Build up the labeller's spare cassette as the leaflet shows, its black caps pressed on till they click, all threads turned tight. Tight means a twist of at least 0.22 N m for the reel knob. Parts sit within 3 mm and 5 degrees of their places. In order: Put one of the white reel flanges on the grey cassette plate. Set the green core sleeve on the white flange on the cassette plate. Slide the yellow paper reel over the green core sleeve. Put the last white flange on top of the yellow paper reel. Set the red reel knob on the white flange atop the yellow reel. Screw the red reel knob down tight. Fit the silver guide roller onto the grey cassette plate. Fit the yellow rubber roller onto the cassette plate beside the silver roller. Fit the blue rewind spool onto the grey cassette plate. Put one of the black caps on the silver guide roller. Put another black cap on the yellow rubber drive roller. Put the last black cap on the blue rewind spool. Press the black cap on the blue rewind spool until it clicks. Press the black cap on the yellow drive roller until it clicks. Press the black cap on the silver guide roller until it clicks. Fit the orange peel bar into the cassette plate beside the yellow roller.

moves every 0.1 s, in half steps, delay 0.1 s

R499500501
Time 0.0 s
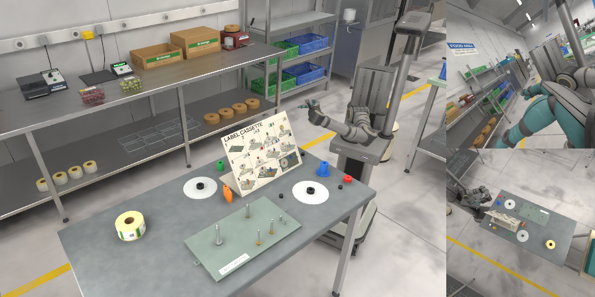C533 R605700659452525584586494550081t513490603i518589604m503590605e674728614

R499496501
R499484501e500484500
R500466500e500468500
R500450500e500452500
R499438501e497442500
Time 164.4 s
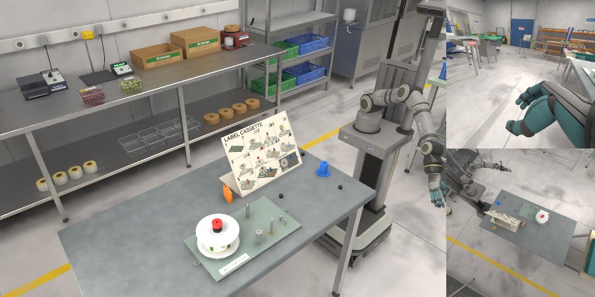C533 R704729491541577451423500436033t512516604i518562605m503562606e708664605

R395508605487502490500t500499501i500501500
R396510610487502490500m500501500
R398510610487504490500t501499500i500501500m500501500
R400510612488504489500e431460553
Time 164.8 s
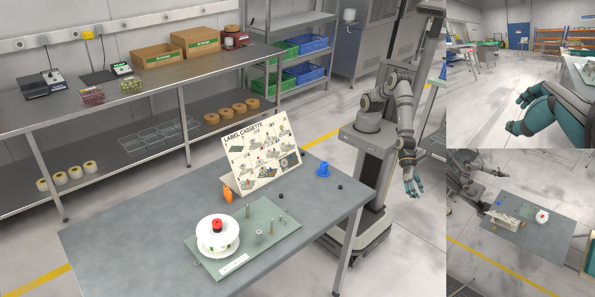C533 R687731508544571445422500437035t512515605i518563605m503563605e696652613

R400510612490504490500t500499500i500502500m500502501
R401510613490504490500t500499500i500501500m500501500
R401510613491506492500t500498500i500501500m500501500
R403510614491508492500t500499500i500501500m500501500
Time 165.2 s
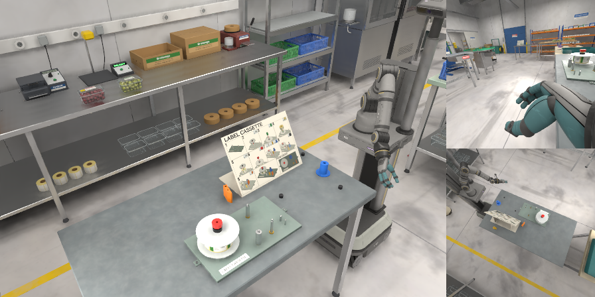C533 R670732527546564439420499439038t513514605i518565605m503565605e685646622

R404510616491508492500t500499500
R406510617493510493500t500499500i500501500m500501500
R409510620493510493500i500501500m500501500
R410508619494512495500t500499500i500501500e472496526
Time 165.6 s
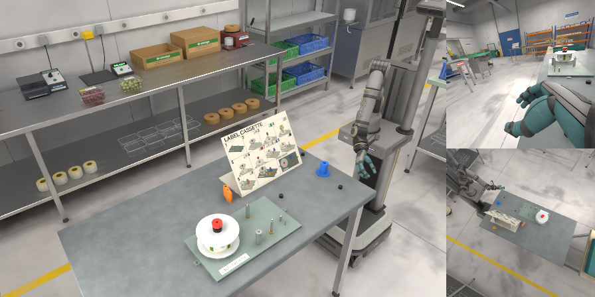C533 R654734546546559433417500444039t513513605i518565605m503565605e678643629

R413508621493512496500t500499500i500501500m500501500
R414508623494514497500t500499500i500501500m500501500
R416510624497516497500t500498500i500502500m500502500
R417508623497516497500m500501500
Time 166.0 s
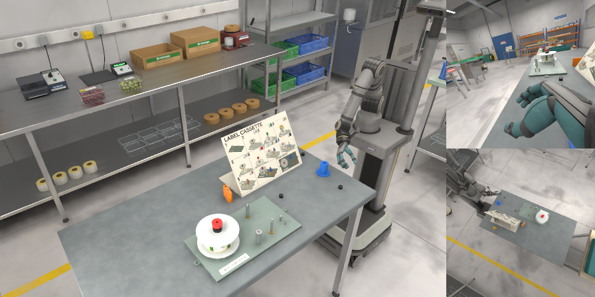C533 R638735567542555427413500450041t512512605i518566605m503566605e672643634

R419508624499518499500m500501500
R422508627499520499500
R423508628499520499500t500499500i500501500m500501500
R426508628500522500500e460516520
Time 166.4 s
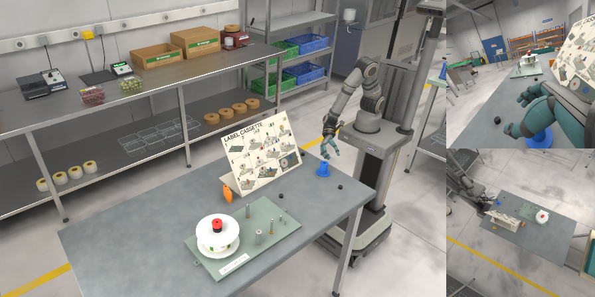C533 R624736589534553423409500460044t512511605i518568605m503568605e666644639

R427508629501522501500t500499500i500501500m500502500e460518520
R430508629503524500500t500499500e461518521
R433508629503524500500t500498500i500501500
R434508631504526501500
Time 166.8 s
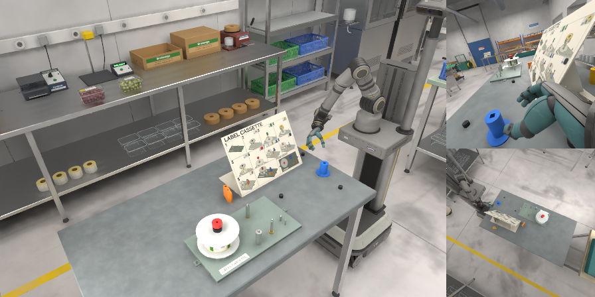C533 R611738611524553419404500472046t512510605i518569605m503569605e659647642

R436508632504528501500i500502500m500501500
R431508628506528500500
R424508621506530500500t500499500m500501500
R411508606508530500500
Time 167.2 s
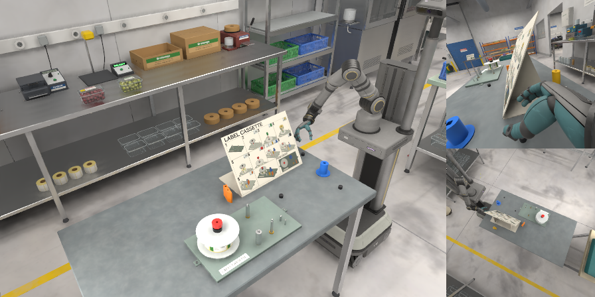C533 R599739634510555417401500488049t512509605i518570605m503570605e652651648

R398506588508532500500t500499500i500501500m500501500e465532511
R381506561508532500500
R370506539508532500500
R359506518508530500500
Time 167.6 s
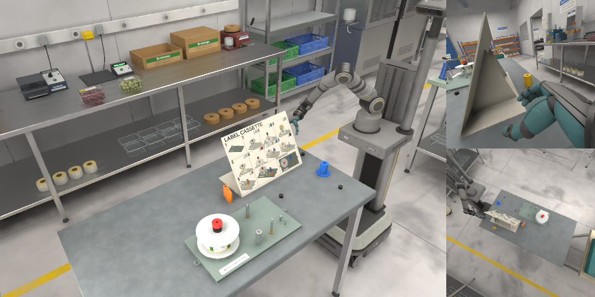C533 R582741650496559419400501505050t512508605i518571605m503571605e645656651

R354506503508530500500
R354504489508528500500
R358504479507526501500
R370502471506524500500
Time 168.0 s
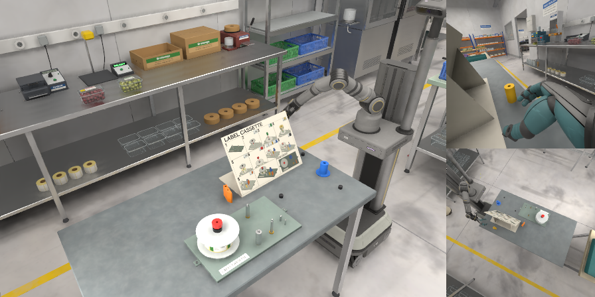C533 R557742653483563424403501522051t512508605i518571605m503571605e639664650

R387502471506520500500
R416500475504516501500
R444500480
R470498488501506501500
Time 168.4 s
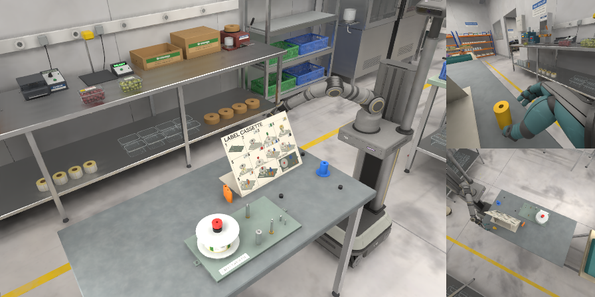C533 R537743649475566429406501533051t512508605i518571605m503571605e634673648

hold
hold
hold
hold
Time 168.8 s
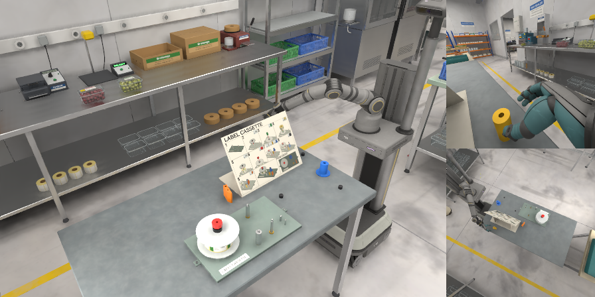C533 R533743648473566430407500536051t512508605i518571605m503571605e634675648

hold
hold
R501502499
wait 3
R500506494e498508490
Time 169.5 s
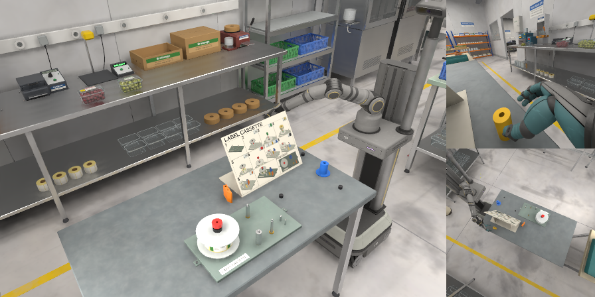C533 R533743648473566430407500536051t512508605i518571605m503571605e634675648

R498512490
R494522480
R489528473
R488536469
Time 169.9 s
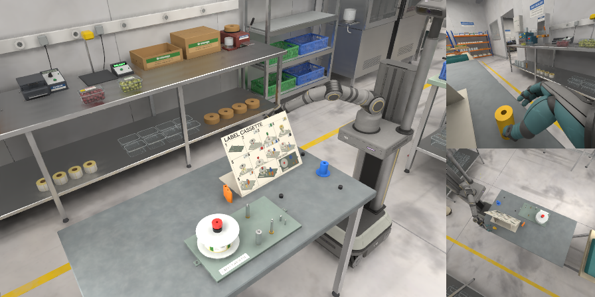C533 R533745646473566430407500536051t512508605i518571605m503571605e633676646

R489536468
R491530472
R494522480
hold
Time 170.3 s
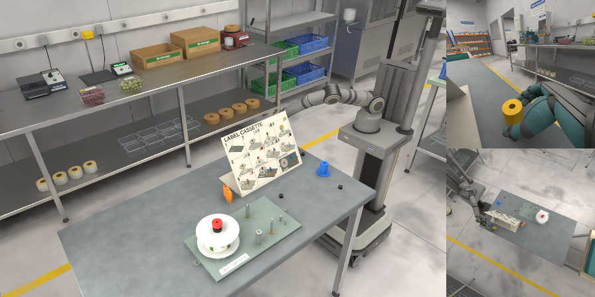C533 R531751641473566430407500536051t512508605i518571605m503571605e632681645

R498504496
hold
Rt500503500i500497500m500497500
R500500500t500508500i500492500m500492500
Rt500512500i500488500m500488500
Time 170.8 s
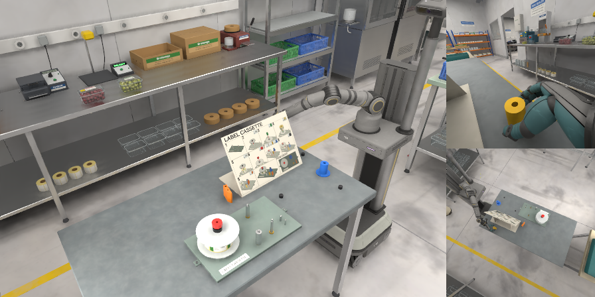C533 R531752640473566430407500536048t512509605i518570605m503570605e631682645

Rt500511500i500488500m500488500
Rt500501500i500499500m501500500
Rt501504499i500498499m500500499
Rt501513497i499494498m500498498
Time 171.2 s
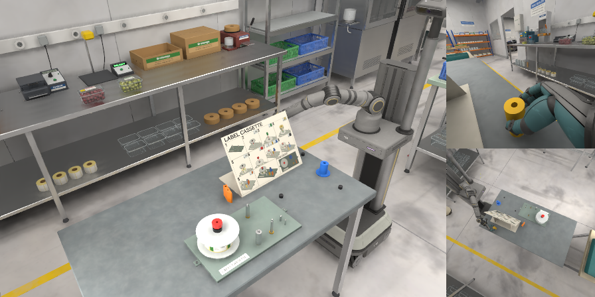C533 R531753640473566430407500536032t512516605i518561606m503562606e631682645

Rt502519495i499488497m500494498
R500498500
R500492500t502518495i500486497m500492498
R500480500
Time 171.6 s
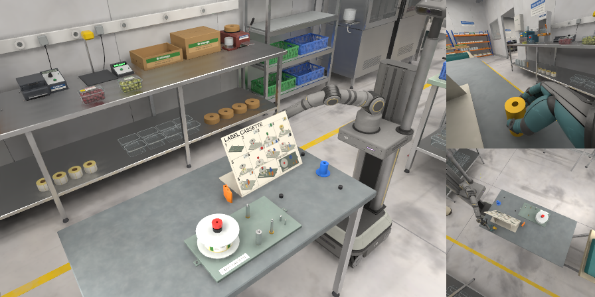C533 R531753640473566430407500536028t513520604i517560605m503561605e631682645

R500456500t501518495
R500432500
R500406497497500500500
R501386496
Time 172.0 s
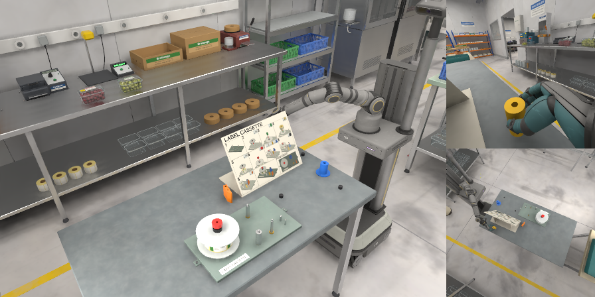C533 R531745640473566430407500536028t512519604i518559605m503561605e633678645

R503372491494500503500
R504366487492500503500
R507364481487500505500
R508364477486500506500e538448492
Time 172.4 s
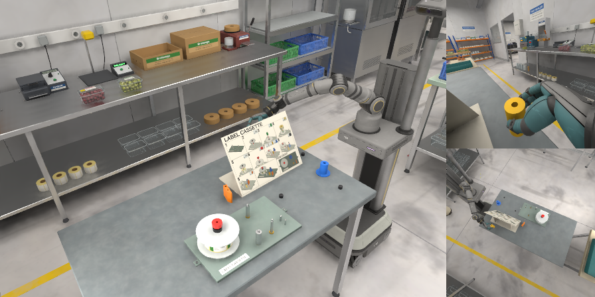C533 R531723638472563427407500536028t512519604i518559605m503561605e638667644

R512366470485498505500
R515368467483498506500
R519368466483498506500
R522370465486498506500
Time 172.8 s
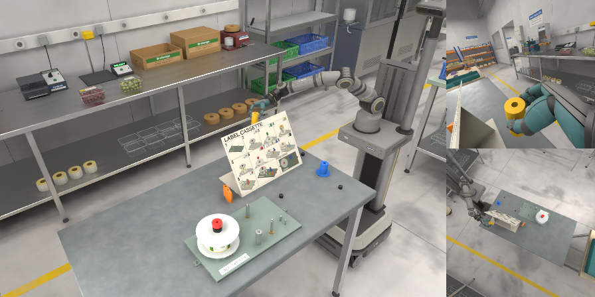C533 R533700633470555422407500536028t512519604i518559605m503561605e645659643

R534382458487496505500
R547398451489496503500
R568428440492494503500
R584458434496492502500
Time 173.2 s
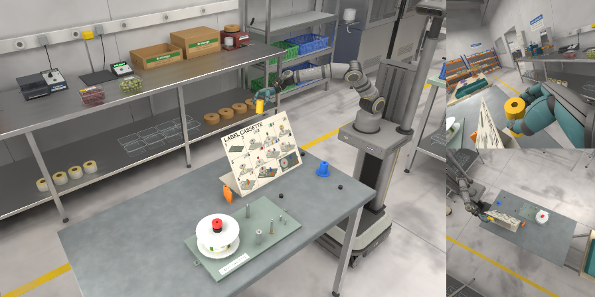C533 R539680625470548417406500534028t512519604i518559605m503561605e653651643

R596498434503490500500
R599532442508488497500
R596562451513488495500
R591582459517488494500
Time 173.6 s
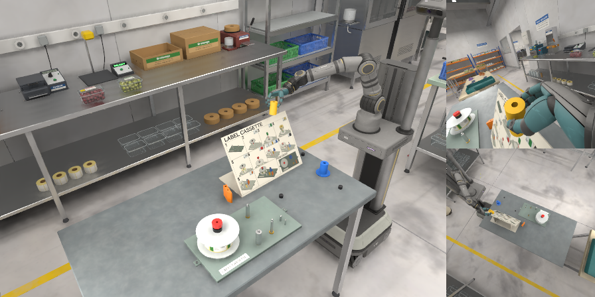C533 R556680614475549417404500529028t512519604i518559605m503561605e667642644

R587592461520490494500
R582594459521490495500
R574588460521490495500
R563578463518490495500
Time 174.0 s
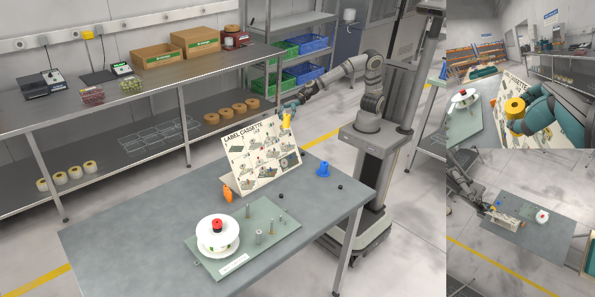C533 R571695607481559421403500523028t512519604i518559605m503561605e676638647

R546558472515492495500
R529538481
R514520491
R506508497501498499500
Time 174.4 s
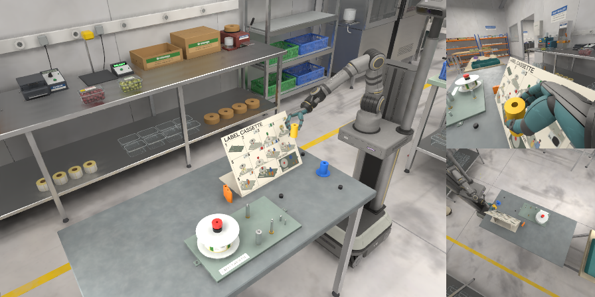C533 R579705603485565426402500519028t512519604i518559605m503561605e678638648

hold
hold
hold
hold
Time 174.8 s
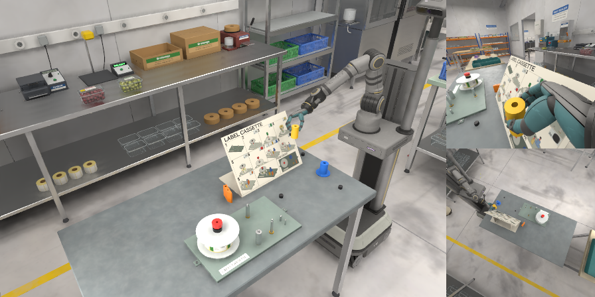C533 R579706602486566426402500518028t512519604i518559605m503561605e678638647

hold
R497500500
hold
hold
R499498501
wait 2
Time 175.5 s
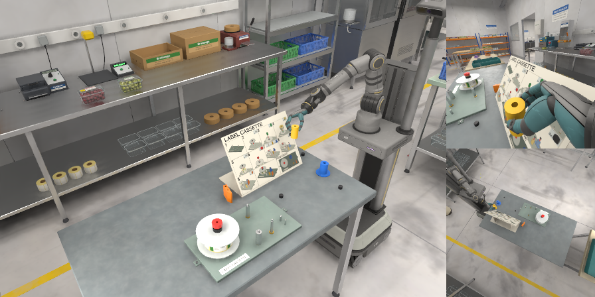C533 R579706602486566426402500518028t512519604i518559605m503561605e678638647

hold
B501503500
B503512499
B506524499
B509537498
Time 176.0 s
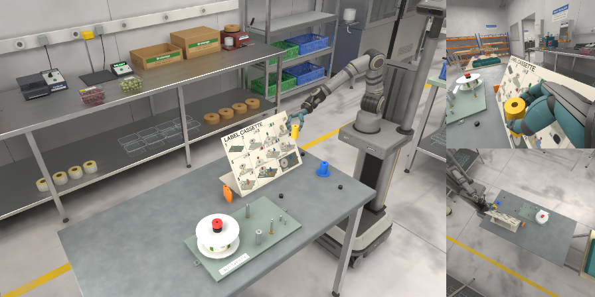C533 R579706602486566426402500518028t512519604i518559605m503561605e679638646

R501500493 B511547497
B513555496
B514560496
B515562497
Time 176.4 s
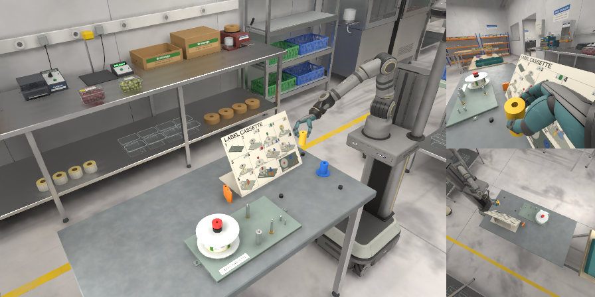C533 R587706584486566426402500519028t512519604i518559605m503561605e686638628

B515561497
B514557496
B512550497
B510541498
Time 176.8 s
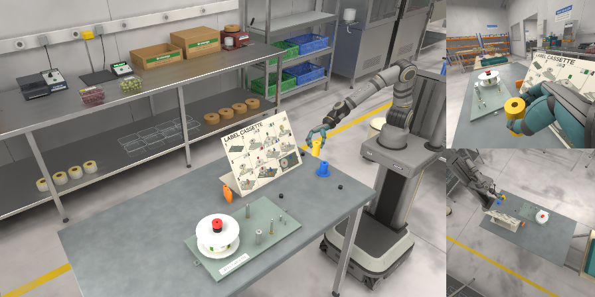C533 R597706560485566426402500520028t512519604i518559605m503561605e697638603

B508530498
B505518498
hold
B500504495
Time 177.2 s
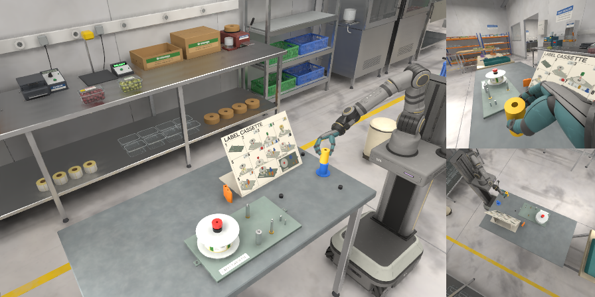C533 R602706548484566426402500521028t512519604i518559605m503561605e702638590

B501508489
B503514481
B504520475
B505525468
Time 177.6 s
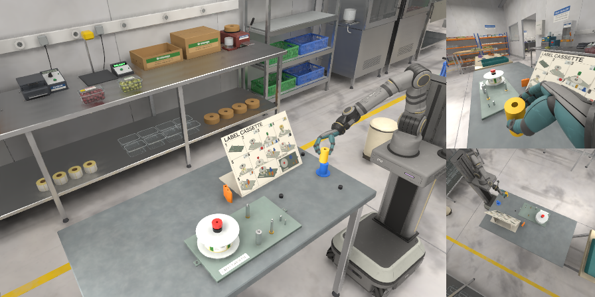C533 R602706549482566427403500524028t512519604i518559605m503561605e703638588

Rt503519495i499487496m501493499 B506530462
B508534455
B509539449
B510543444
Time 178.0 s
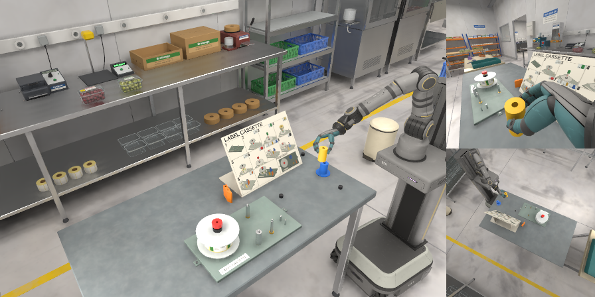C533 R601706552474566429406500535028t513519604i518559605m503560605e706638580

B511546439
B512550435
B513553430
B514556426
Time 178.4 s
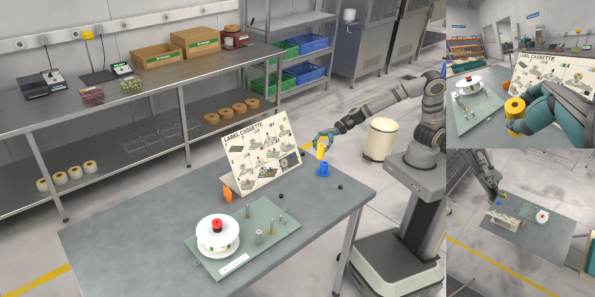C533 R600706558462566435414500551028t513519604i518559605m504560605e708638566

B515559423
B516561421
B516562418
B516563416
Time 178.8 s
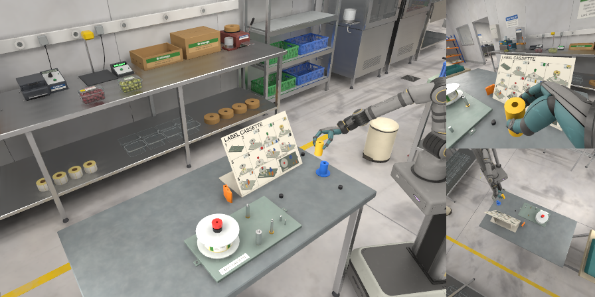C533 R600706564448566445428500569028t513519604i518559605m504560605e707638547

B517564415
B517565415
B517565415
B517564415
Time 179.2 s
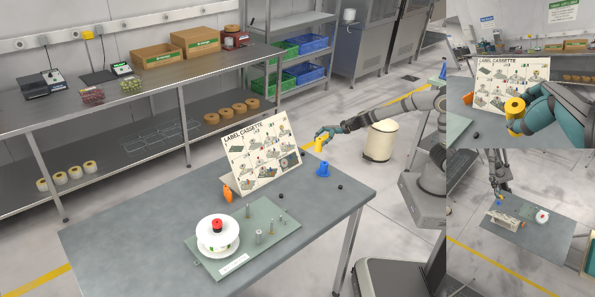C533 R602706571436566460448500585028t513519604i518559605m504560605e701638528

Rt501519494 B517563416
B516562418
B515561421
B515559423
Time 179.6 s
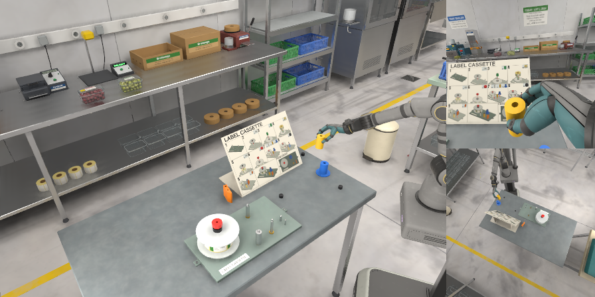C533 R605706577428566478471500596028t513519604i518559605m504560605e691638511

B514556426
B513553430
B512549435
B511546440
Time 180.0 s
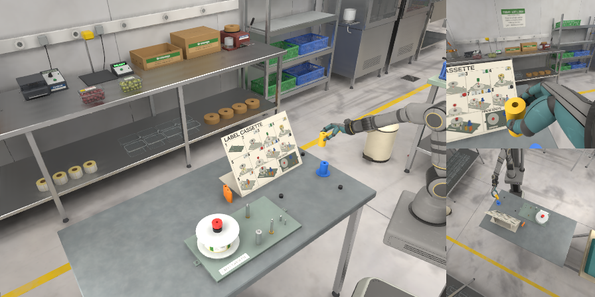C533 R610706582425566494493500600028t512519604i518559605m504560605e678638498

B510542445
B509538450
B508534456
B506529462
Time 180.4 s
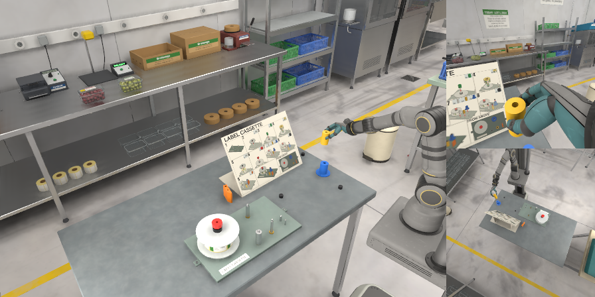C533 R613706585425566507509500600028t512519604i518559605m504560605e667638491

B505524468
B504519475
B503514482
B501509489
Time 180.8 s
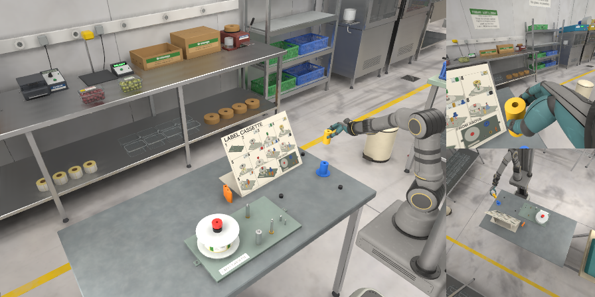C533 R616706586426566514519500598028t512519604i518559605m504560605e660638487

hold
hold
hold
hold
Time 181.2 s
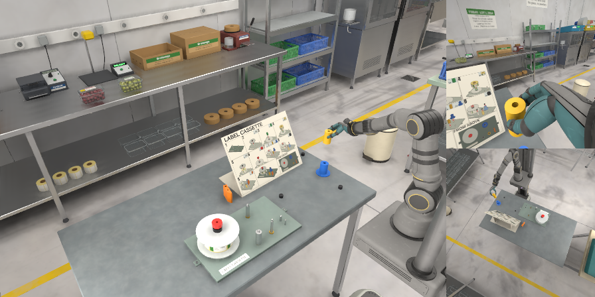C533 R617706586426566516521500598028t512519604i518559605m504560605e659638486

hold
R484502493500498500500
R466504484500494500500
R433510469500490500500
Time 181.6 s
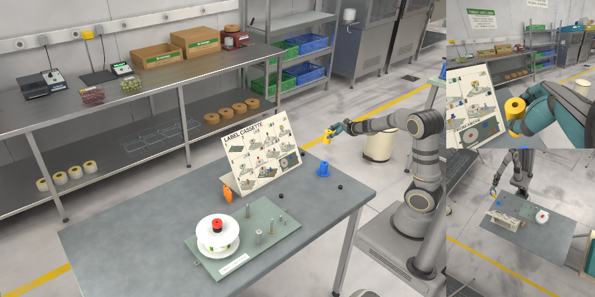C533 R615706586426566515521500598028t512519604i518559605m504560605e659638486

R408514454500486500500
R387516440500482500500
R379518430500480500500
R380518420500478500500
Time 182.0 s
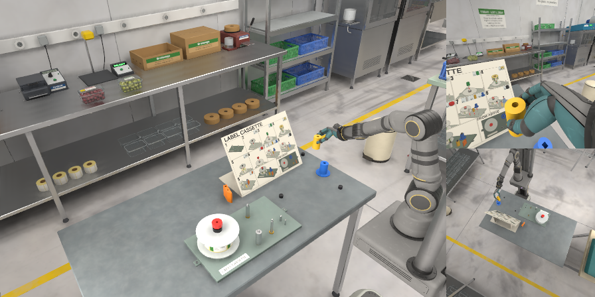C533 R599708578425566509512500599028t512519604i518559605m504560605e657638485

R383520414500478500500
R388520408499478501500
R393520404499480501500
R398518398500480500500
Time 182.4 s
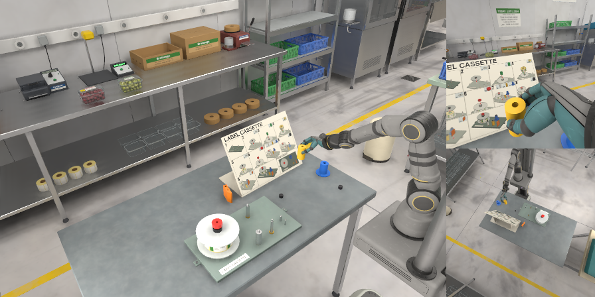C533 R579712562425566499499500600028t512519604i518559605m504560605e653638483

R402518394500480500500e465506470
R409518389500480500500e466506466
R415518384499480501500e468508461
R422520379499480501500e472508460
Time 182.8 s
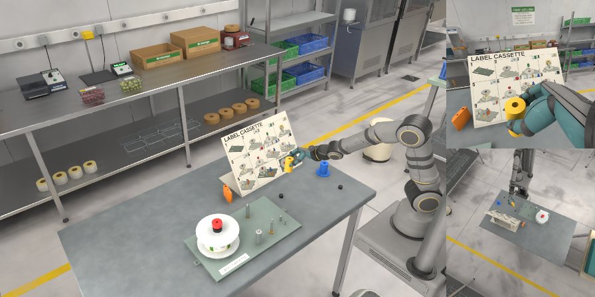C533 R562715543425566490487500599028t512519604i518559605m504560605e647639479

R427518376500478500500e473508458
R433518373499478499500
R438518370499478499500
R447518367500480500500
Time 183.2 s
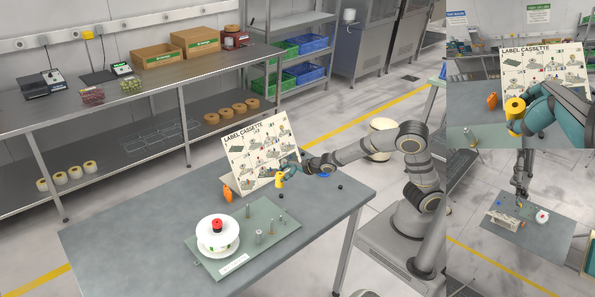C533 R549719521427566481475501597028t512519604i518559605m504560605e642640472

R452518367499480501500
R461520372499482501500
R470522383500482500500
R479526406500486500500
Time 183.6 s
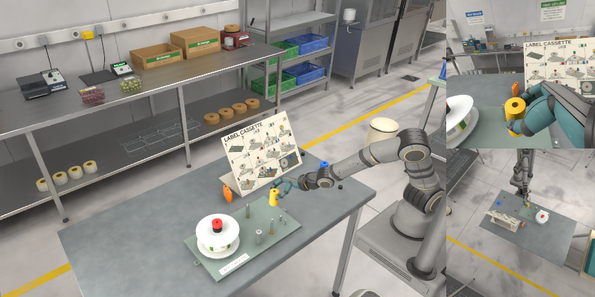C533 R541722498430566472464501593028t512519604i518559605m504560605e639642463

R488530431500490500500
R493528461t502519495i499488497m500492497e484516474
R498524482e487514482
R500512494500498500500e491508492
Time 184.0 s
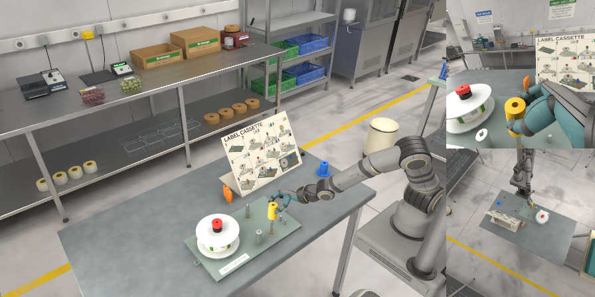C533 R538727486432566469459501591028t512519604i517559605m503560605e637645457

hold
hold
R502500504
hold
hold
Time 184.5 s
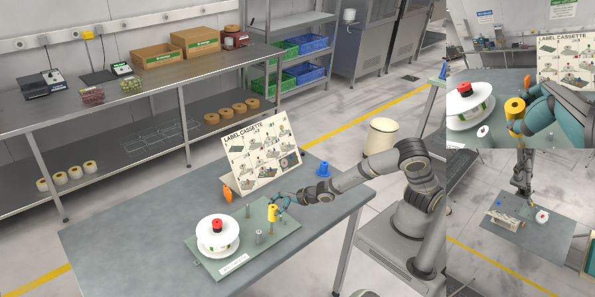C533 R538729486432566468458501591028t512518604i517559605m503560605e635646456

R501500501
R501504501500502500500
R501510501
R502514504501504501500
